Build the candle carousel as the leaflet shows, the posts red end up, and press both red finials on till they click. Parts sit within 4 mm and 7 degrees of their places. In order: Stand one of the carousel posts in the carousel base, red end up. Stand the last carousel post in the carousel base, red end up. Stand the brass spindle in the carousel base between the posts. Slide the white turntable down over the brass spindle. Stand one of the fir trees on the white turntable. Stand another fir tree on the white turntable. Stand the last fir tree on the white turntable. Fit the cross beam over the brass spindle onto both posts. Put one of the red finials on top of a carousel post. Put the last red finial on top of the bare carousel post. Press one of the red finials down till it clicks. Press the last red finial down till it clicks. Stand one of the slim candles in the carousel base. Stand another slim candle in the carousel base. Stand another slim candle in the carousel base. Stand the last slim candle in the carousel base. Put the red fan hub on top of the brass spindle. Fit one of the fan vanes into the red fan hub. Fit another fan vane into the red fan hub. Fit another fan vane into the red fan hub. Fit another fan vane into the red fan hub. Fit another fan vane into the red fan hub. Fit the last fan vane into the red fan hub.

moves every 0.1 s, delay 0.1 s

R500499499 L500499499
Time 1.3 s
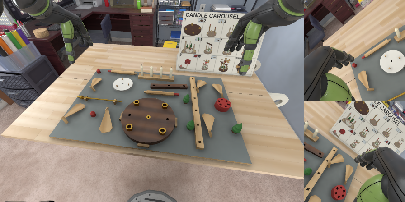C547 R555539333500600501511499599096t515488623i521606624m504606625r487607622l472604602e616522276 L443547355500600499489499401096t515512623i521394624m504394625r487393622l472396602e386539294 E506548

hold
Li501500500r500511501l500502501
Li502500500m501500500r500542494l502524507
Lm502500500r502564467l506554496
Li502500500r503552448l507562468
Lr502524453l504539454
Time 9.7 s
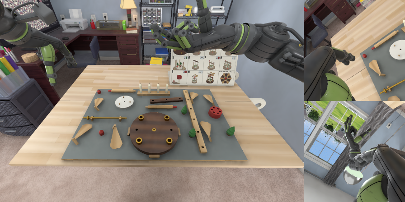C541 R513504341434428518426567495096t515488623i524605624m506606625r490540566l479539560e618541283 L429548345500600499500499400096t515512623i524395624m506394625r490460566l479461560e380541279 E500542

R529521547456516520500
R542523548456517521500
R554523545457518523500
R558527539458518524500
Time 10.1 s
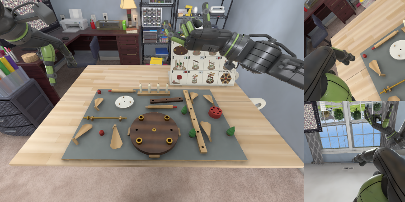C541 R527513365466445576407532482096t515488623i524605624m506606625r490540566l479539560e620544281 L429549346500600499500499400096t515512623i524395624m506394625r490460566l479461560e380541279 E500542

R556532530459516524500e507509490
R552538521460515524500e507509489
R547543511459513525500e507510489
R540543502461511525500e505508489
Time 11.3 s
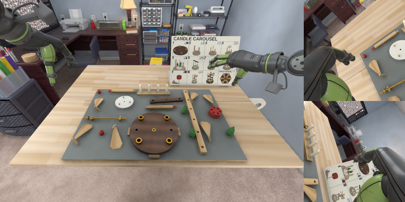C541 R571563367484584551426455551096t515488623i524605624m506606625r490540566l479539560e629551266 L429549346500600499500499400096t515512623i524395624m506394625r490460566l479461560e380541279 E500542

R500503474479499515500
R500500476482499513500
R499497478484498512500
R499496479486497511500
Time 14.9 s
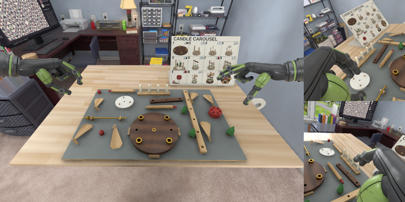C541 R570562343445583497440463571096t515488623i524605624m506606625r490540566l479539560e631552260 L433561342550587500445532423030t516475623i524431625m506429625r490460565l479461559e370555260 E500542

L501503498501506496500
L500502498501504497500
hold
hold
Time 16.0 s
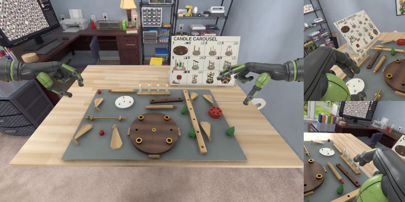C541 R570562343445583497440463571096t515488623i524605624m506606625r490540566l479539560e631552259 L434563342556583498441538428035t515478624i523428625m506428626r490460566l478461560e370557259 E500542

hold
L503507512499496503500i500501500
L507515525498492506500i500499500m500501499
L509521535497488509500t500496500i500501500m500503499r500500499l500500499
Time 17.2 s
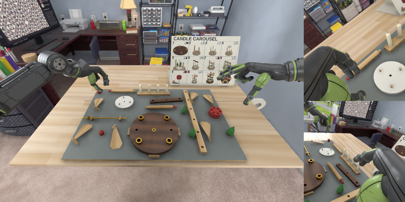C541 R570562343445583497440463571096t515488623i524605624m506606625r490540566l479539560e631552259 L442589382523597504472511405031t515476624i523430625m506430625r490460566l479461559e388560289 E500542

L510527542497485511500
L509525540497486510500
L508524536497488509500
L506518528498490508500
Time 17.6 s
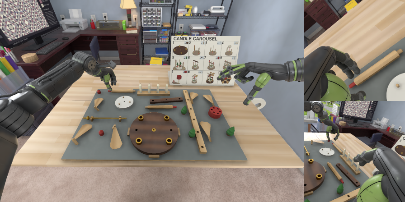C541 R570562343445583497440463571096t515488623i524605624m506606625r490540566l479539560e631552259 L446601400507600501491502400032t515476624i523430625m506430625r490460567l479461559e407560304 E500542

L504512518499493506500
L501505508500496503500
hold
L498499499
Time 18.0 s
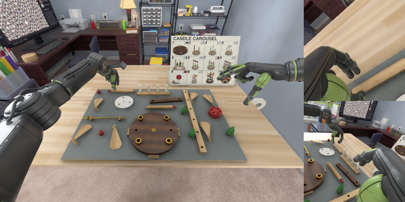C541 R569562343445583497440463571096t515488623i524605624m506606625r490540566l479539560e631552259 L447606408500600499500499400032t515476624i523430625m506430625r490460567l479461559e422559310 E500542

hold
hold
L500509498
L500518498501500500500
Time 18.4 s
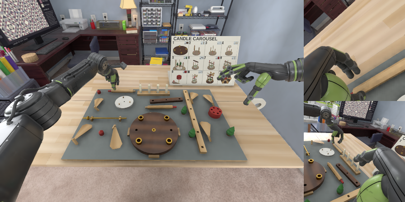C541 R570562343445583497440463571096t515488623i524605624m506606625r490540566l479539560e631552259 L447606408500600500500500400032t515476624i523430625m506430625r490460567l479461559e422559311 E500542

L500521498e503508501
L499517498
L499509498
hold
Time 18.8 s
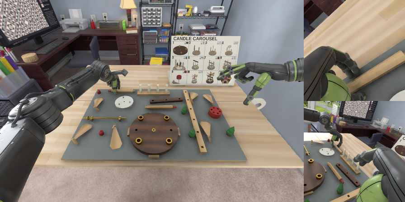C541 R569562343445583497440463571096t515488623i524605624m506606625r490540566l479539560e631552259 L448615408500600501500501400032t515477624i523430625m506430625r490460567l479461559e423562310 E500542

Lt500496500i500504500m500505500
hold
Li500504500
Lt500496500i500504500m500505500
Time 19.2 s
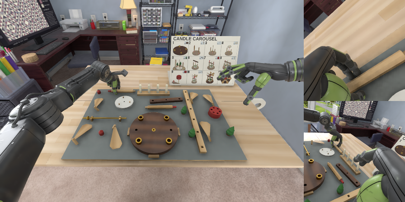C541 R569562343445583497440463571096t515488623i524605624m506606625r490540566l479539560e631552259 L448615408500600500500500400027t515475624i523433625m506434625r490460567l479461559e423562310 E500542

Lt500496500i500504500m500505500
Lt500495500i500504500m500505500
Lt500494500i500504500m500505500
Lt500493500i500504500m500505500
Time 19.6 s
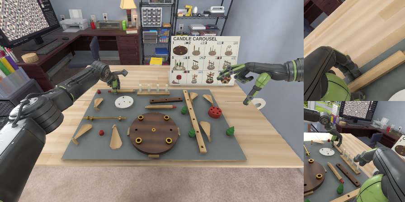C541 R569562343445583497440463571096t515488623i524605624m506606625r490540566l479539560e631552259 L448615408500600500500500400021t515475625i523438625m506439625r490460567l479461559e423562311 E500542

Lt500492499i500504500m500505500
Lt500491499i500504500m500503500
Lt500496499i500504500m500500499
Lt500494499i501500500m500502499r500500499
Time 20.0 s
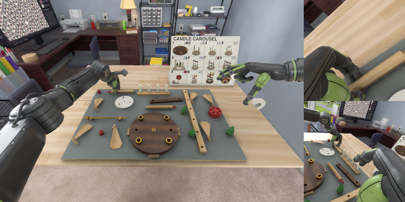C541 R569562343445583497440463571096t515488623i524605624m506606625r490540566l479539560e631552260 L448614408500600500500500400017t515474626i524442626m506442626r490460567l479461559e423562311 E500542

Lt501490497i500501499m500504498
Lt501485496i499503498m500506498r500500497l500500498
Lt501482495i499505498m500506497r500500497
Lt501484496r500500497l501500497
Lr500500497
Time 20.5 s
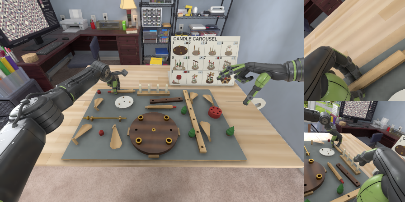C541 R569562343445583497440463571096t515488623i524605624m506606625r490540566l479539560e631552259 L448615408500600500500500400015t515473625i524442625m506443625r490460564l479461558e423562311 E500542

Lr500500497l501499497
Lr500500497
L499500499
L499491499r500499497l500500498
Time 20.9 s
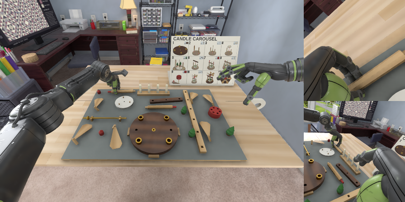C541 R569562343445583497440463571096t515488623i524605624m506606625r490540566l479539560e631552259 L448615408500600500500500400015t515473625i524442625m506443625r490460561l479460555e423562311 E500542

L498479499501501500500
L494470496503503502500
L489467491506506505500r500499498l500499498
L484466488509509507500
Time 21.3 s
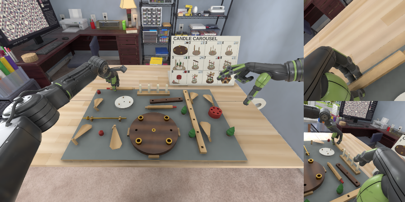C541 R569562343445583497440463571096t515488623i524605624m506606625r490540566l479539560e631552258 L447607407499600502498502400015t515472625i524442625m506443625r490459558l479460553e419559309 E500542

L483466487510511509500
L488469485510511510500i499506498r499499499l500499499e470489484
Re499504503 L495474482511511510500e472490484
L504479478511511509500
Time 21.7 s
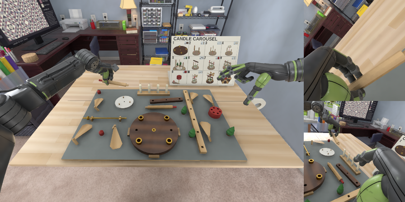C541 R570562343445583497440463571096t515488623i524605624m506606625r490540566l479539560e631552259 L441594403487598518482515403015t515472625i524442625m506443625r490458556l478459551e405556303 E500542

L512485475510511509500
L520488472511511510500
L525493470511511510500
L528495469510511510500
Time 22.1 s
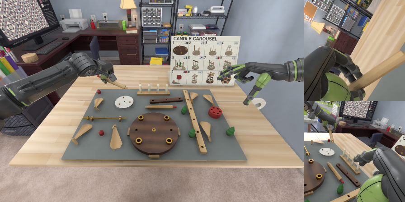C541 R570562343445583497440463571096t515488623i524605624m506606625r490540566l479539560e631553259 L445586393477590537462527411015t515472625i524442625m506443625r490458556l478458551e395554296 E500542

L529495469510511510500
L529495469510511510500
L529495469511511510500
L529496469511510510500e501502501
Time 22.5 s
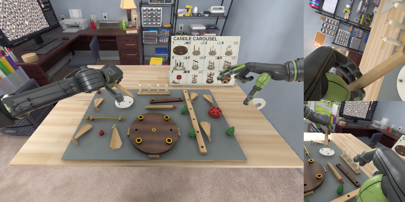C541 R570562343445583497440463571096t515488623i524605624m506606625r490540566l479539560e631553259 L458583380472578556443533425015t515472625i524442625m506443625r490458556l478458551e392556294 E500542

L528496469510510510500
L528495469511510511500
L529496469511510511500
L529496470511510510500
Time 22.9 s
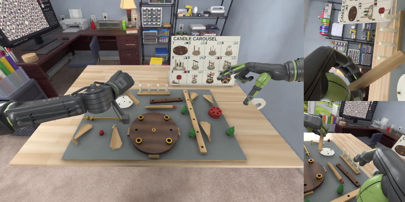C541 R570562343445583497440463571096t515488623i524605624m506606625r490540566l479539560e631553259 L471581367471563572427534441015t515472625i524442625m506443625r490458556l478458551e393558295 E500542

L530498472511510511500
L531499474511510511500e518502513
L532500475511510511500t502486497r500499500
L533500476511510511500
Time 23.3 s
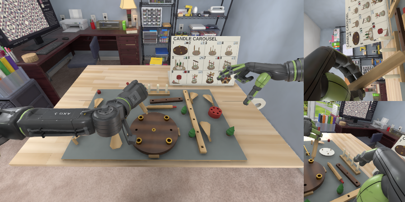C541 R570562343445583497440463571096t515488623i524605624m506606625r490540566l479539560e631553260 L485579356474544586414530459015t515472625i524442625m506443625r490458556l478458551e399560299 E500542

L533501477511510511500
L533502478511510511500e527504513
L534502479511510511500e529502513
L534502479511509510500e530499514
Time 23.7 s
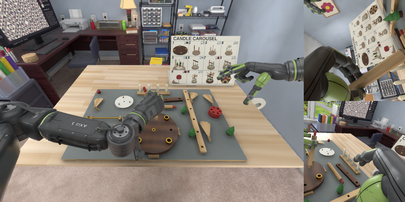C541 R569562343445583497440463571096t515488623i524605624m506606625r490540566l479539560e631553260 L500580346482525595405519477015t516472625i524442625m506443625r490457556l478458551e410562305 E500542

L533502479511509510500e531500512
L531501480510509510500e528501509
L527502482509508509500e525500507
L518507488506506506500e518502504
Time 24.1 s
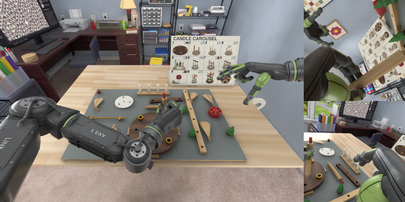C541 R569562343445583497440463571096t515488623i524605624m506606625r490540566l479539560e630553260 L515580338493507600400506493015t516472625i524442625m506443625r490457556l478458551e423562311 E500542

L509510494503503503500
L503507497
L500502498501501500500
hold
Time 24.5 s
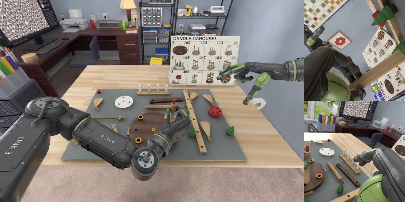C541 R569562343445583497440463571096t515488623i524605624m506606625r490540566l479539560e630553260 L521583335499500600400500499015t516472625i524442625m506443625r490457556l478458551e428564312 E500542

hold
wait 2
L498498500
L497498500
hold
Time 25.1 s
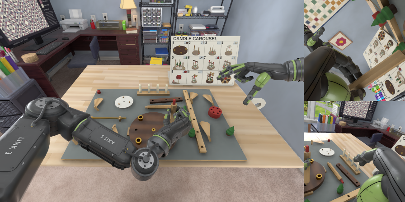C541 R569562343445583497440463571096t515488623i524605624m506606625r490540566l479539560e630553260 L521583335499500600400500499015t516472625i524442625m506443625r490457556l478458551e428564312 E500542

hold
hold
L500500498499500502500
L501502497499500504500
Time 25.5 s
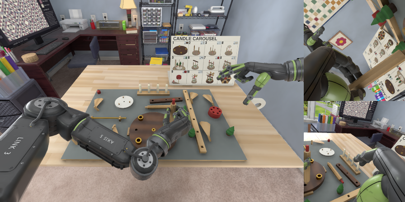C541 R569562343445583497440463571096t515488623i524605624m506606625r490540566l479539560e630553260 L521583335499500600400500499015t516472625i524442625m506443625r490457556l478458551e427564311 E500542

L501502496500500504500
L500502497500500503500
L500500498500500502500
hold
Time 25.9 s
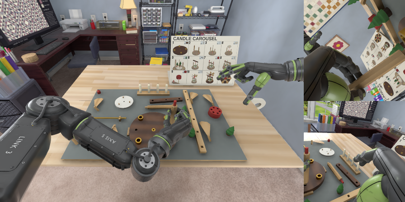C541 R569562343445583497440463571096t515488623i524605624m506606625r490540566l479539560e630553260 L522584334499501600400494499015t516472625i524442625m506443625r490457556l478458551e429563312 E500542

L499499499
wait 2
L499500499
L498501499499500499500t501485496i498507498m500506498
L498501499
L499500499
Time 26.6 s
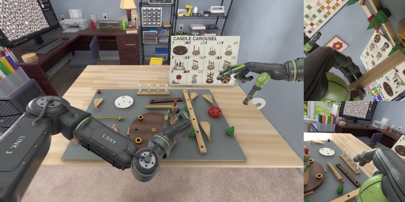C541 R569562343445583497440463571096t515488623i524605624m506606625r490540566l479539560e630553260 L522585334499501600400494499015t516472625i524442625m507443625r490457556l478458551e429563312 E500542

L499501499
L499503499
L499504499
L499506499
